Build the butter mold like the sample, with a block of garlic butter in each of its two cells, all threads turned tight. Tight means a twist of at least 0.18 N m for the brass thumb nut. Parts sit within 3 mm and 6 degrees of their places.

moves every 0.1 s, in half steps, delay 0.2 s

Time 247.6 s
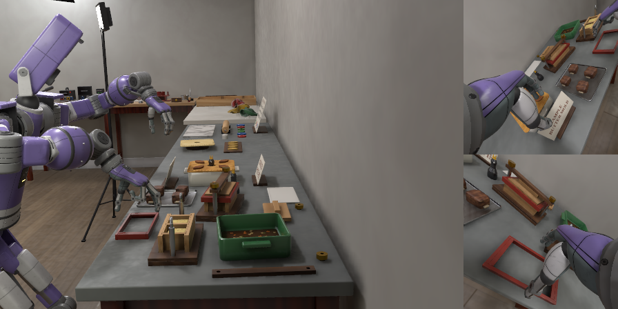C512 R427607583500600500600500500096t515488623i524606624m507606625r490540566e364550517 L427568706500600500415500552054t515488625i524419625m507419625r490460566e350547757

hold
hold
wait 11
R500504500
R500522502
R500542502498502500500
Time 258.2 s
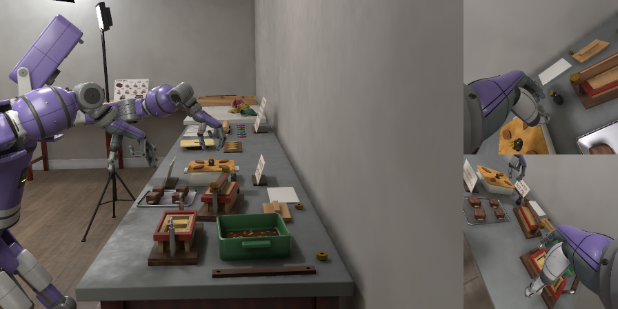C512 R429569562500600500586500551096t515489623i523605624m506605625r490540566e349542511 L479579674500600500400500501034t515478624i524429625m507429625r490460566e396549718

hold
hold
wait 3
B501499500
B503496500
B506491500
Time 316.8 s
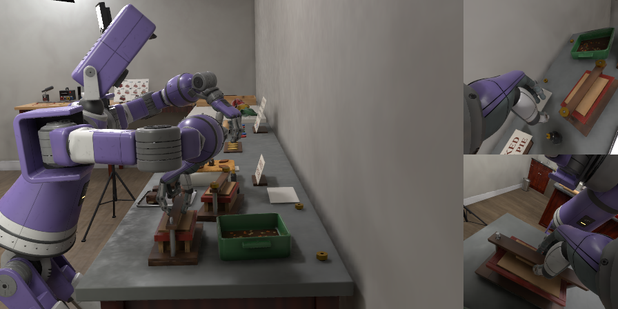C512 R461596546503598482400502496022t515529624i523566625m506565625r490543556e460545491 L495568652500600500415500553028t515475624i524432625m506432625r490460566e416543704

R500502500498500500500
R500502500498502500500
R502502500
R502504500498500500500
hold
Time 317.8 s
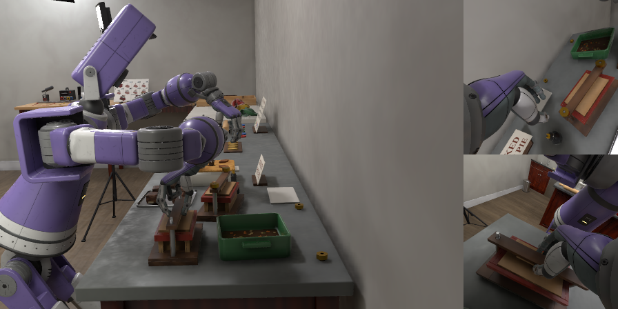C512 R461598546503598479400502496022t515529624i523566625m506565625r490543556e461545493 L495568652500600500415500553028t515475624i524432625m506432625r490460566e416543704

R500500502t500499500i500499500m500499500 L523514485500484500500t500509500i500491500m500491500
Ri500501500m500501500 L535522477500478500500
R502500502t500499500i500502500m500502500 L539526476500474500500
R502496502t500498500i500503500m500503500 L541528474500472500500
R500488500t500497500i500503500m500503500e500486500 L543526474500470500500
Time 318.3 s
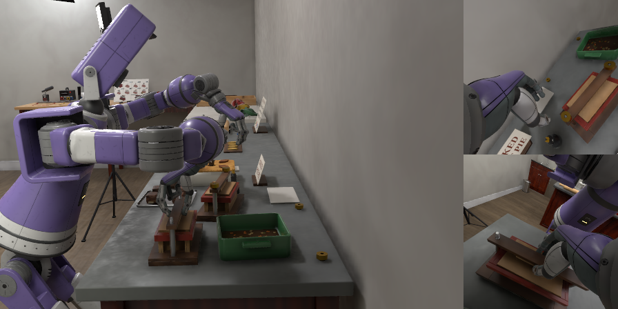C512 R461598546503598479400502496023t515528624i523566625m506566625r490543556e461545493 L498569650500600500411500546041t515481624i524425625m506425625r490460566e419542703

R500462500500502500500t500495500i500504500m500505500r500498504e496468496 L543526474502470500500
R500438500500510500500r500497506e490444494 L543528474502470500500
R502430500502530498500t500497500r500497507e479444479 L541526474500472498500
R502436498504552498500r500499506e469460465 L541528474500472498500
R502438498506564500500r500500504e464476454 L543528472500470498500
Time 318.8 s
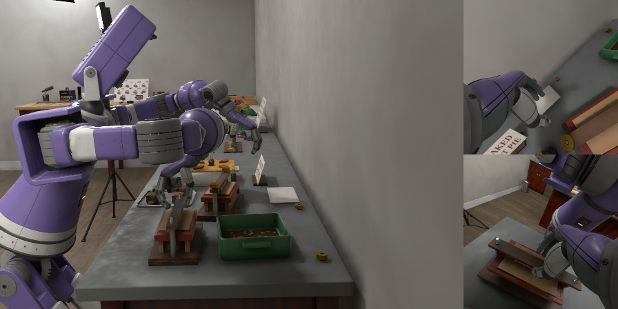C512 R461590546503598479400502499033t515523624i524571625m506571625r490541559e461539493 L510577643499600500402499520046t515484624i524423625m506423625r490460566e431542698

R502440496506566500500r500500503 L541528472500470500500
R506444492506566498500 L541526474500470500500
R513452487506566498500 L541528474502470500500
R519462479504566498500 L543526472502472500500
R523472473502564496500 L541526474500472500500
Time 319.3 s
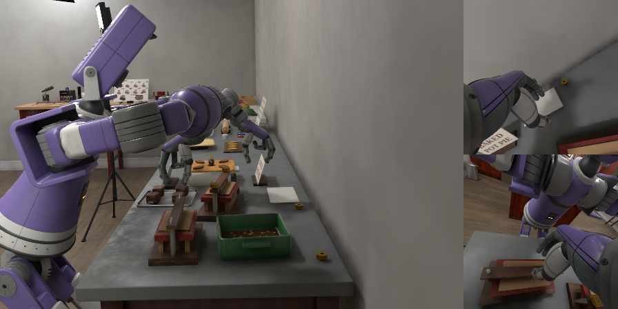C512 R461575546494599484413503549035t515522624i524572625m506572625r490540565e451532482 L521584636499600499400499494046t515484624i524423625m506423625r490460566e444543689

R529482465500566494500 L543528474500472498500e542502454
R534490459500564494500 L541528474502470498500
R538496454500566494500e442504460 L543526474502470500500
R540498454500566494500 L543526472500472500500
R542500452500566494500 L541526474500472498500
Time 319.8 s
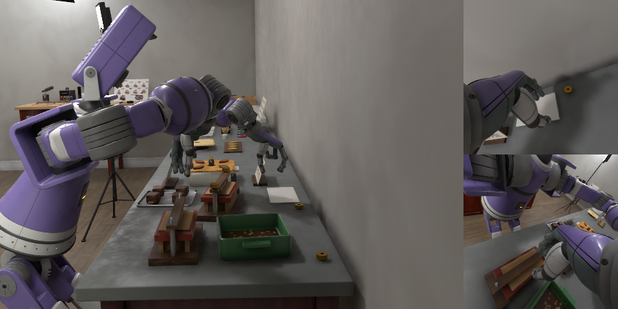C512 R467568540491599490450503586035t515522624i524572625m506572625r490540566e438533470 L530590630500600500404500471046t515484624i524423625m506423625r490460566e456544677

R542500452500564494500 L541528474500470498500
R542500452498564492500 L543526474500470500500
R540500454498564492500 L543528474500472500500
R540500454500564492500 L541526476502472498500
R540500454500564494500 L537526476502474498500
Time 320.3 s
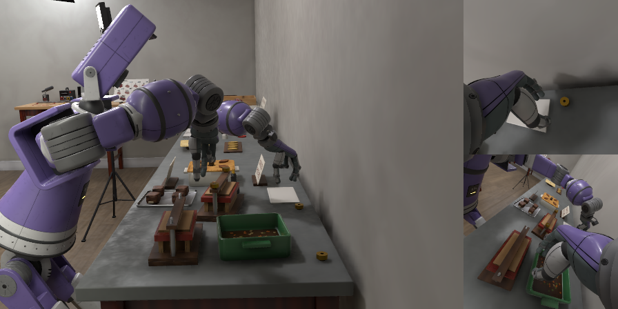C512 R479568527492600496512504599035t515522624i524572625m506572625r490540566e425536462 L542598623499600499417499444046t515484624i524423625m506423625r490460566e466548660

R542500452500566494500 L529528479500478498500
R540500454500564494500 L521524487500486498500
R536500459498560494500e474500493 L510524496
R532500463498554494500 L504522498
R525498473500540494500 L502516500500500500500
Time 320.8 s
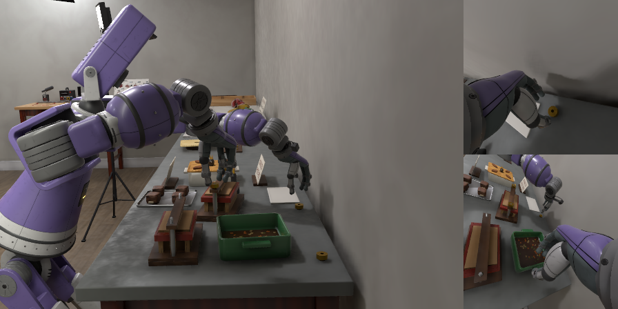C512 R489568515496600500565502576035t515522624i524572625m506572625r490540566e417539458 L551605617500600500430500429046t515484624i524423625m506423625r490460566e471552643

R517502483500526496500 L500512500
R508500490
hold
hold
hold
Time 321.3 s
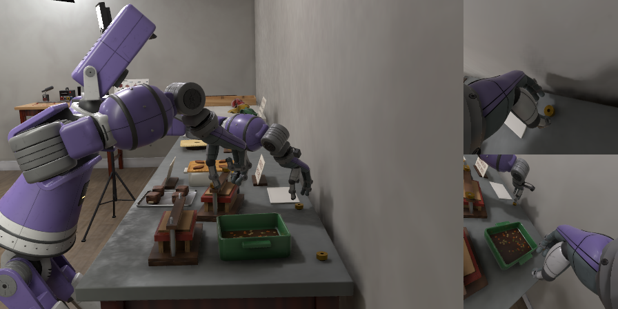C512 R495568508500600501585500552035t515522624i524572625m506572625r490540566e414539458 L552609617500600500430500428046t515484624i524423625m506423625r490460566e471554641

L500522498
L500542498
L500546500
L502532502
L500522500
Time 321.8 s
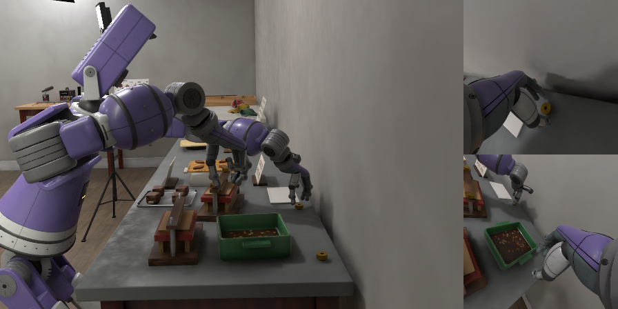C512 R495568508500600500585500552035t515522624i524572625m506572625r490540566e414539458 L552614617500600500430500428046t515484624i524423625m506423625r490460566e471556641

L500512498
L500506500
L500502500
hold
Lt500496500i500502500m500503500
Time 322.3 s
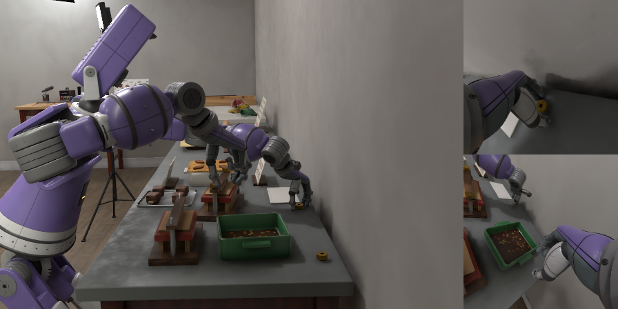C512 R495568508500600500585500553035t515522624i524572625m506572625r490540566e414539458 L552618617500600500430500428046t515484624i524423625m506423625r490460566e471559640

Lt500494500i500505500m500505500
Lt500494500
Lt500495500i500504500m500505500
Lt500496500i500504500m500505500
Lt500496500i500504500m500505500
Lt500496500i500504500m500505500
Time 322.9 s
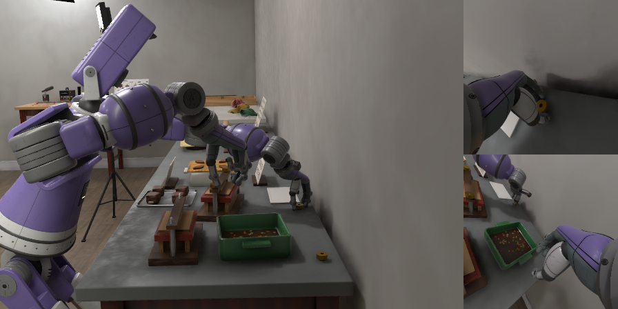C512 R495568508500600500585500553035t515522624i524572625m506572625r490540566e414539458 L552618617500600500430500428034t515477624i524428625m506429625r490460566e471559640

Lt500496500i500504500m500505500
Lt500496500i500504500m500505500
Lt500495500i500504500m500505500
Lt499500500i500504500m500499500
Li500504500
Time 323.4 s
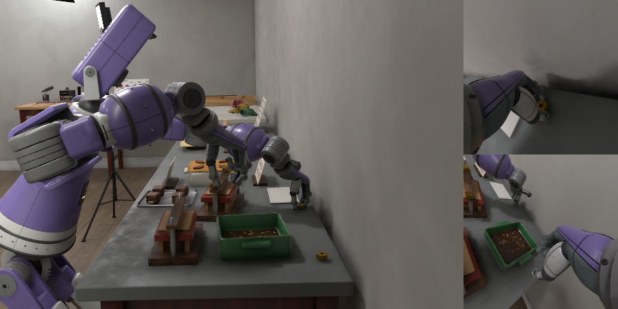C512 R495568508500600500585500553035t515522624i524572625m506572625r490540566e414539458 L552618617500600500430500428023t516473625i524434625m506435626r490460566e471559640

Li500505500m500499499
Lt500495499i499500500m500503499
Lt501491498i499501499m500504499r500500498
Lt502492498i499500499r500500497
Lt501493498i500502499
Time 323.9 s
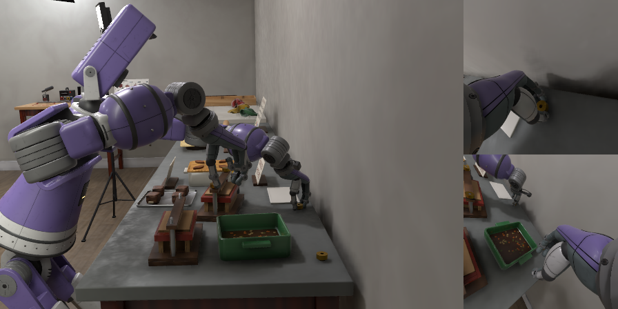C512 R495568508500600500585500553035t515522624i524572625m506572625r490540566e414539458 L552618617500600500430500428022t514474625i524438626m506435625r490460566e471559640

Lt501493499m500504499r500500497
Li499504499r500500497
hold
Lt500492498r500500497
L500494500500502500500e502490504
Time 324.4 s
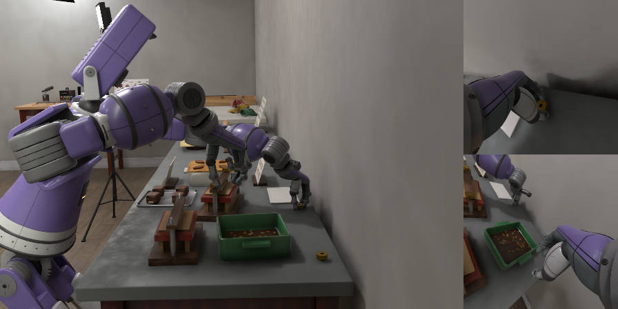C512 R495568508500600500585500553035t515522624i524572625m506572625r490540566e414539458 L552618617500600500430500428020t516472625i524437625m507435625r490460561e471559640

L500466500500508500500e501474516
L500430500500516500500i500503499m499505498r500499499
L500396500500536500500r500499499
L496382498500556500500
L484388495500566500500r500499499e481444573
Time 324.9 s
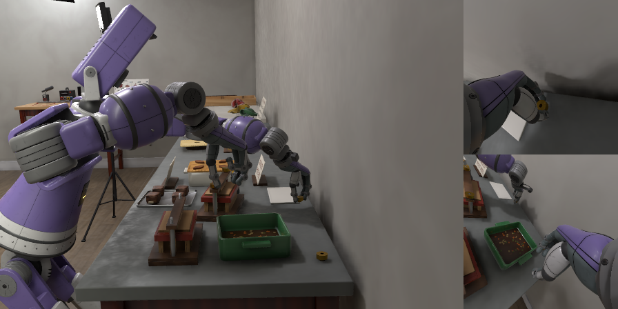C512 R495568508500600500585500553035t515522624i524572625m506572625r490540566e414539458 L552609617500600500425500434020t515471625i523437625m506435625r490459559e471554643

L469402487498568500500t500490497i499504499r500499499e475454575
L445432472498568502500m500506498r500499498e471470571
L424458461500568502500e469484567
L402476450500568500500r500499499
L390494445498566502500
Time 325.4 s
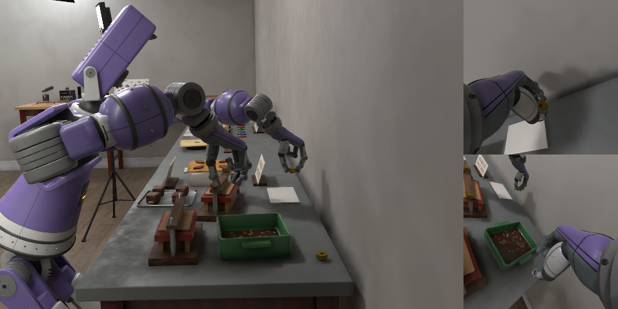C512 R495568508500600500585500553035t515522624i524572625m506572625r490540566e414539458 L543585613500600500401500487020t515471624i523437625m506436625r490458557e465543661

L380502443498568502500
L382502441498568502500e472506543
L380502441500570502500e479502531
L380502441500570504500e485504521
L380502439500570504500e491508514
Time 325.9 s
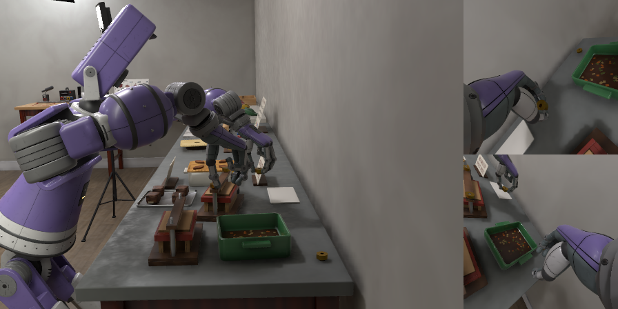C512 R495568508500600500585500553035t515522624i524572625m506572625r490540566e414539458 L518583600501600500408501539020t515471624i523437625m506436625r490457556e457543675

L382502441498568502500e496506506
L382502441498568502500e504504492
L382502441500568504500
L380502439500568504500
L384502439500566502500
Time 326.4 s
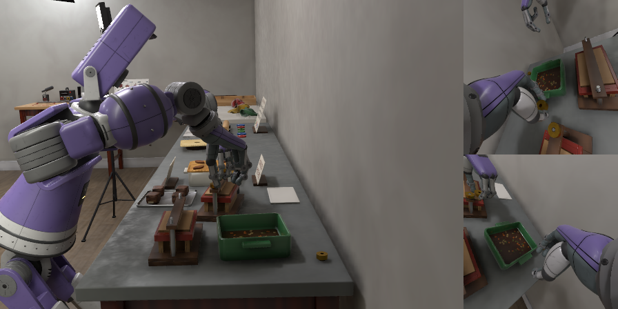C512 R495568508500600500585500553035t515522624i524572625m506572625r490540566e414539458 L486583584501600500452500588020t515471624i523437625m506436625r490457556e455544678

L404508450500556502500
L429514465500542504500e519506471
L461516480498522504500t499490498i500504499e511510480
L486514493498508502500t499491498e502508496
L496512498t499494499i500503500m500505498e500506500
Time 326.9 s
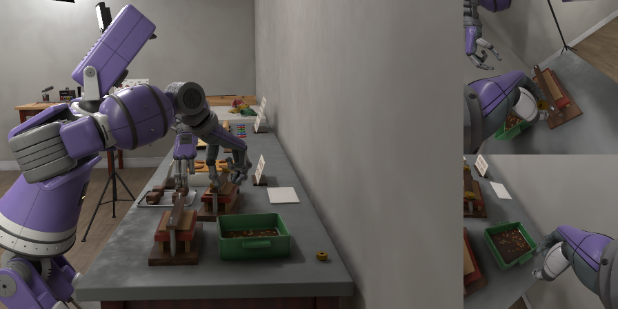C512 R495568508500600500585500553035t515522624i524572625m506572625r490540566e414539458 L462585572501600501498499600020t515471624i523437625m506436625r490457556e461546670

L500506500i500502500e500502500
Lr500500501
Lt500492498
hold
hold
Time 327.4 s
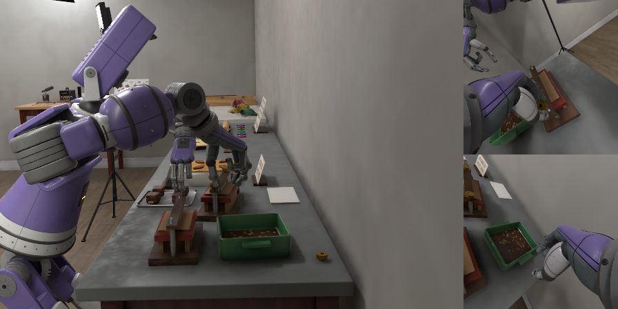C512 R495568508500600500585500553035t515522624i524572625m506572625r490540566e414539458 L461587571500600500500500600020t514472625i524437625m506436625r490457556e461547669

hold
L500502500500500498500
L498506500500498496500
L496508500500498496500
L498506500
L500504500
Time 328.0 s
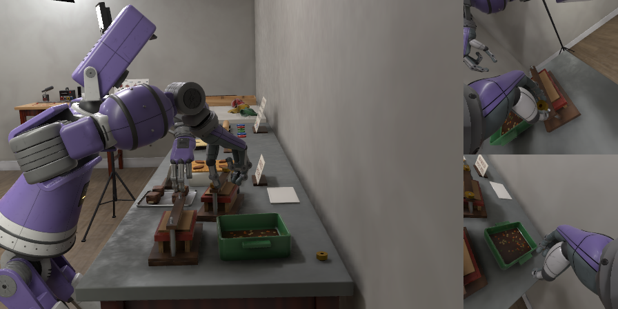C512 R495568508500600500585500553035t515522624i524572625m506572625r490540566e414539458 L461588571501600500499500600020t514472625i524437625m506436625r490457557e461547669

hold
L498502502
hold
L498500498
hold
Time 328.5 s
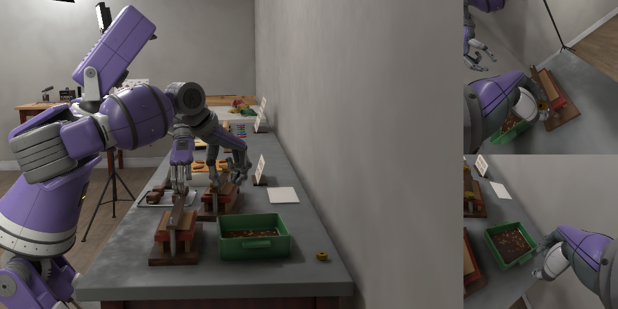C512 R495568508500600500585500553035t515522624i524572625m506572625r490540566e414539458 L460589572502600500499500600020t514472624i524437625m506436625r490457557e461548670

L500500498
L502502500
hold
L500506500
L500508500
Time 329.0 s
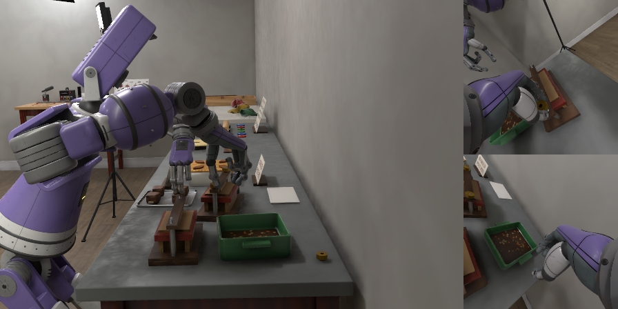C512 R495568508500600500585500553035t515522624i524572625m506572625r490540566e414539458 L460589571502600500499500600020t514472624i524437625m506436625r490457557e461548669

L500510500
L500496500t501493498
hold
Li499502499
hold
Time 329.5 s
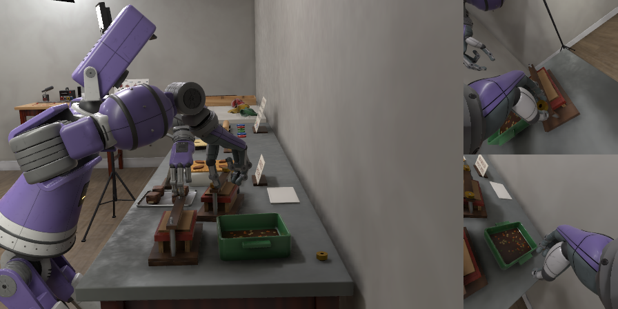C512 R495568508500600500585500553035t515522624i524572625m506572625r490540566e414539458 L460590571502600500499500600020t514472624i524437625m506436625r490457557e461548669

hold
hold
Lt500490498i500504499m500506498
L500502500t500489498m500507497r500500499
L500504500
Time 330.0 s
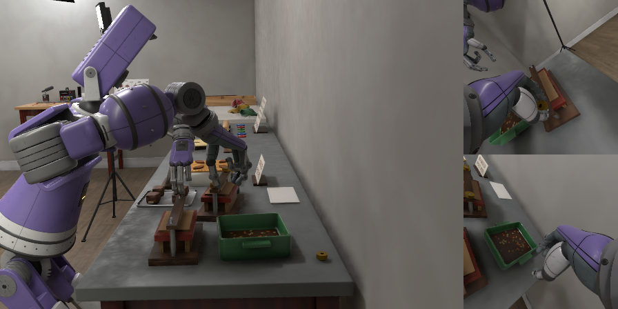C512 R495568508500600500585500553035t515522624i524572625m506572625r490540566e414539458 L460589571502600500499500600020t515472624i523437625m506436625r490457557e461548669

L500504500i499504499
L500504500
hold
L500504500
hold
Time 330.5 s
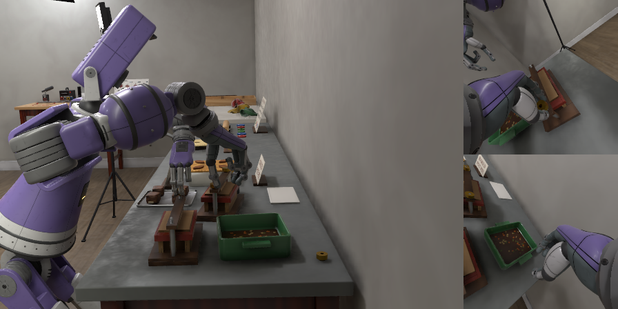C512 R495568508500600500585500553035t515522624i524572625m506572625r490540566e414539458 L460590571502600500499500600020t515472625i524438625m506436625r490457556e461549669

L500504500
hold
L500504500
hold
L500504500
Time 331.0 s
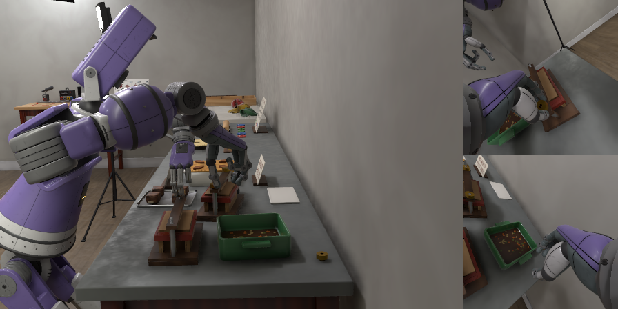C512 R495568508500600500585500553035t515522624i524572625m506572625r490540566e414539458 L460591571502600500499500600020t515472625i524438625m506436625r490457556e461549669

hold
L502504500t500488497
hold
hold
Lt500486496i499505498m500507497
Lt500484495m500508497
Li499506498
L500502500
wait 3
L500500498
hold
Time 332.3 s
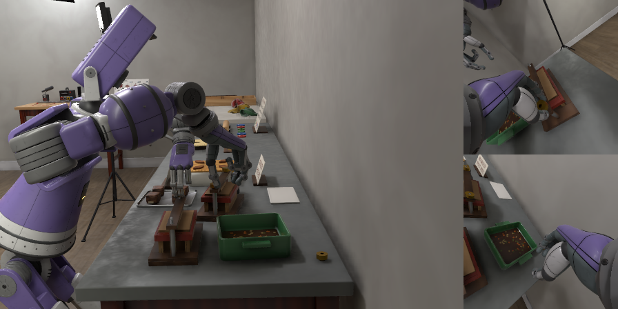C512 R495568508500600500585500553035t515522624i524572625m506572625r490540566e414539458 L460591571502600500499500600019t515471624i524438625m506437624r490457556e461550670

L500498500
L500496500
L500498500t500487497i499504499
L500500500t500488497m500507497
L500502500t500487497
L500504500t500489497i500504499m499506498
L500506500
L500506500t500488497m499507498
L500504502t500486497i499504499
L502502502t500485496i499505499m500508497
L502500498t500484496
L502502498i499506498m500509496
hold
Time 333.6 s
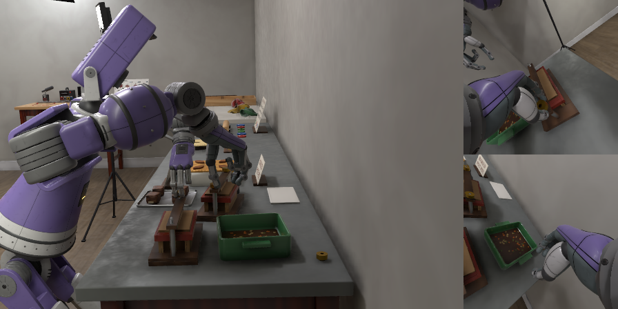C512 R495568508500600500585500553035t515522624i524572625m506572625r490540566e414539458 L460591572502600500499500600019t515471625i524438625m506436625r490457556e461550670

L502504500
L500504500
L502504500
L504502498
L502500498
hold
L500502500
L500504500
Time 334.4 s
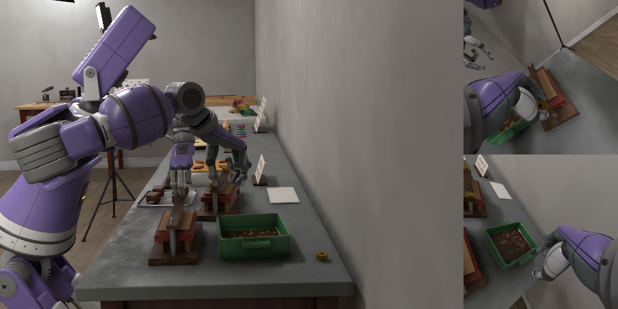C512 R495568508500600500585500553035t515522624i524572625m506572625r490540566e414539458 L460591571502600500499500600019t515471625i524438625m506437624r490457556e461550669

hold
L502504498
L502502498
L500500498
hold
L500502500
L500504500t500484495m500507498
hold
L500506498
L498504498
L498500500
L500502500
hold
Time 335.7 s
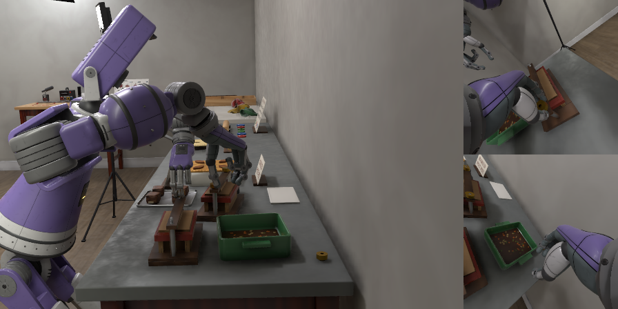C512 R495568508500600500585500553035t515522624i524572625m506572625r490540566e414539458 L460592571502600500499500600019t515472624i524439625m506437625r490457556e461550669

Lt500486496i499504499
L500504500t500484496i499505499m500508497
hold
L498500500
L496500502
hold
L498498502
L500498502
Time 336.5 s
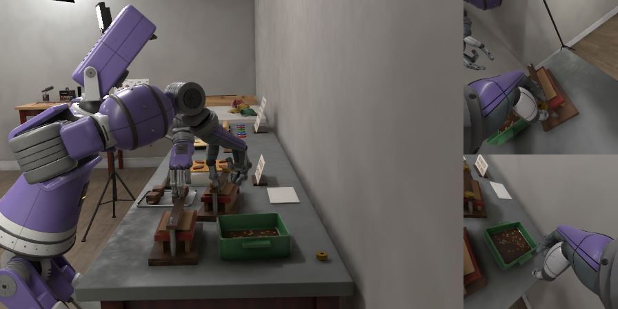C512 R495568508500600500585500553035t515522624i524572625m506572625r490540566e414539458 L460591572502600500499500600019t514471625i524438625m506436625r490457556e461550670

L500500500
L500502500
L500504500t501487496i499505498
Lt501490497i499503498m500507497
L500504502t501489497i499504499
Lt501487497m500508497
L500500504t501485496i499505499
L502500504i499506498m499509497
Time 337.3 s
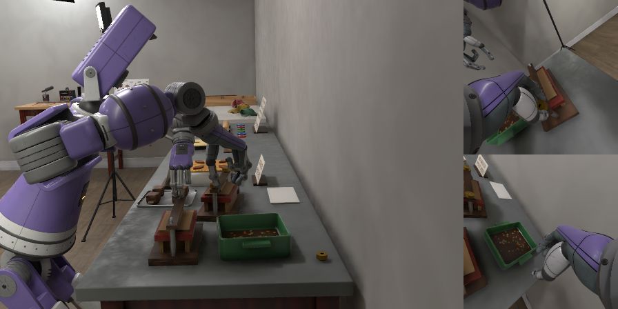C512 R495568508500600500585500553035t515522624i524572625m506572625r490540566e414539458 L460592572502600500499500600019t514471624i523438625m506436625r490457556e461550670

L502500504
L504498504i499507498m499510496
L502498500
L502500500
L502502500
L502504500t501487496i499506498
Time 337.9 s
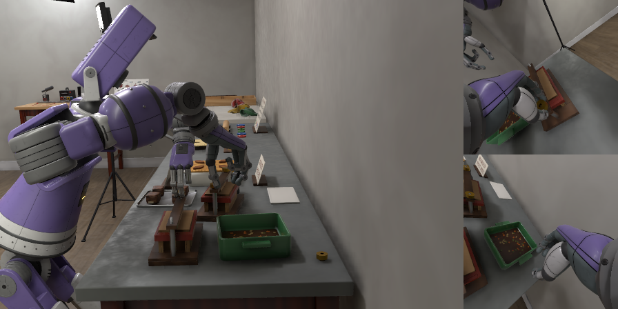C512 R495568508500600500585500553035t515522624i524572625m506572625r490540566e414539458 L460591572502600500499500600019t515470624i524437625m506435625r490457556e461550670

L502506500t501486496
hold
L504502502t501485496
L506500500
L504500500
L500500500
L500502500
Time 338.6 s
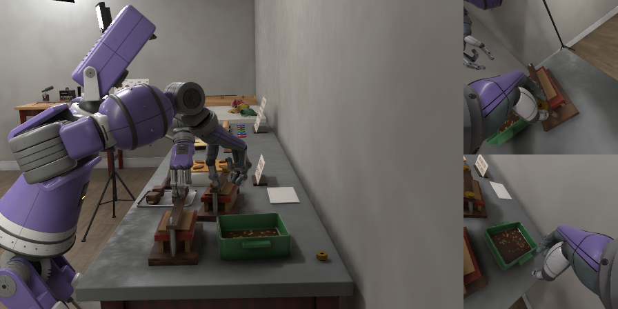C512 R495568508500600500585500553035t515522624i524572625m506572625r490540566e414539458 L460592572502600500499500600019t515471624i524438625m506436624r490457556e461550670

L500504500t500487496i499505498m500508497
Lt500489497i499504499m500507498
L502504498t500487497i499505499
L504502498t501486496m500508497
L504500496t501484496i499506498m500509497
L500500498m500508497
